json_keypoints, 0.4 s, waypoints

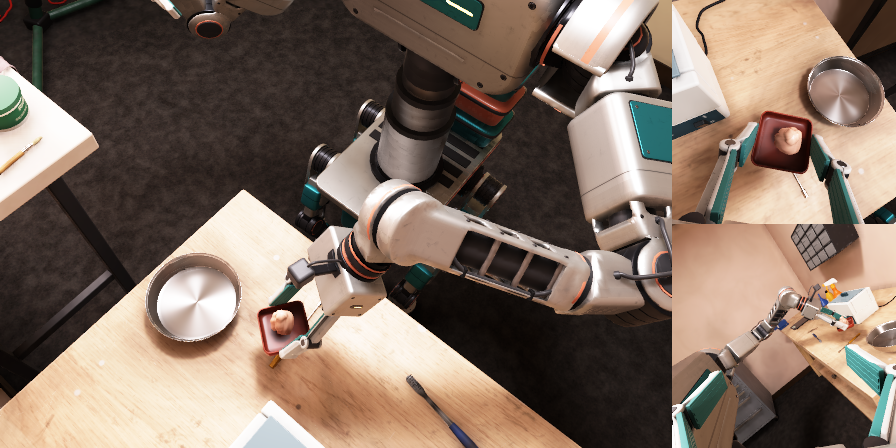R 375 -240 1183, 21 97 -7, 89 -22 -40, 144. L 665 162 987, 46 -29 -84, -59 -81 -5, 69. Camera 842 351 1744, -40 -28 -87, -63 77 5
{"right": {"points": [349.4, -356.7, 1191.1, 302.1, -221.4, 1215.2, 448.1, -258.1, 1150.4]}, "left": {"points": [609.3, 195.9, 1087.4, 638.9, 125.8, 984.6, 691.0, 197.4, 988.9]}}

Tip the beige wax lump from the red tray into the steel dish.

{"right": {"points": [349.4, -356.9, 1191.2, 302.0, -221.7, 1215.3, 448.1, -258.3, 1150.5]}, "left": {"points": [661.4, 113.6, 1085.5, 670.9, 43.8, 980.6, 735.8, 88.4, 986.5]}}
